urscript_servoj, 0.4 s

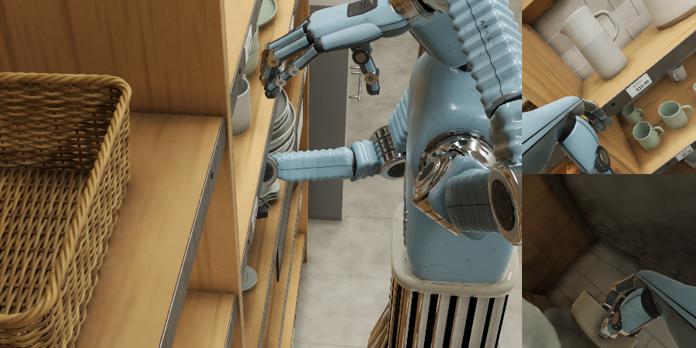R joints 10 18 -17 95 48 -20 -28, 571 -50 145, 45 27 -85, 73 44 52, 1, tips 17 78 126, 25 97 129, 6 93 128, -11 97 123, -27 98 106. L joints 38 129 40 118 130 -93 56, 231 184 675, 0 0 -100, -100 0 0, 108, tips 16 -23 126, 25 -155 127, 7 -155 127, -11 -156 122, -28 -156 103. Torso joints 536. Camera 171 1166 1325, 12 -76 -63, -99 -13 -3
servoj([0.1765, 0.3166, -0.3029, 1.6596, 0.8394, -0.3554, -0.4944]) # right
rq_move(253) # right
set_thumb([0.017, 0.078, 0.126]) # right
set_index([0.025, 0.097, 0.129]) # right
set_middle([0.006, 0.093, 0.128]) # right
set_ring([-0.011, 0.097, 0.123]) # right
set_little([-0.027, 0.098, 0.106]) # right
servoj([0.6558, 2.2592, 0.7041, 2.0645, 2.2753, -1.6310, 0.9790]) # left
rq_move(0) # left
set_thumb([0.016, -0.023, 0.126]) # left
set_index([0.025, -0.155, 0.127]) # left
set_middle([0.007, -0.155, 0.127]) # left
set_ring([-0.011, -0.156, 0.122]) # left
set_little([-0.028, -0.156, 0.103]) # left
set_torso([0.536])

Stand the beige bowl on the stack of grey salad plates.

servoj([-0.0355, 0.3685, -0.1985, 1.8463, 0.8354, -0.3316, -0.4864]) # right
rq_move(255) # right
set_thumb([0.018, 0.092, 0.121]) # right
set_index([0.023, 0.086, 0.124]) # right
set_middle([0.006, 0.086, 0.125]) # right
set_ring([-0.011, 0.094, 0.122]) # right
servoj([0.6584, 2.2571, 0.7044, 2.0664, 2.2747, -1.6329, 0.9804]) # left
